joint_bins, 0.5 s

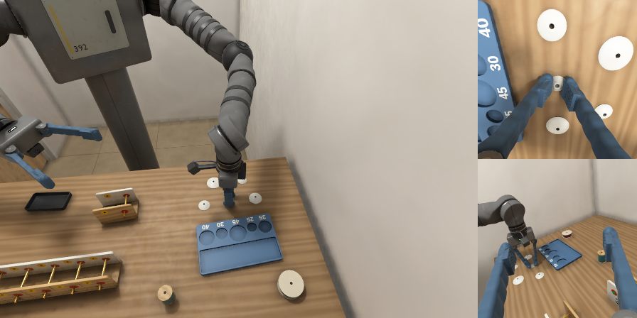R joints -3 64 -17 141 11 -25 -118, 489 -178 263, 82 57 -7, 57 -82 -4, 124. L joints 70 19 -78 65 -142 104 -116, 632 124 17, 0 0 -100, -79 62 0, 14. Camera 975 -108 644, -54 41 -74, 59 81 2

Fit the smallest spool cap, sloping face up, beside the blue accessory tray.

128 128 128 128 128 128 128 255 119 165 128 186 125 131 152 28
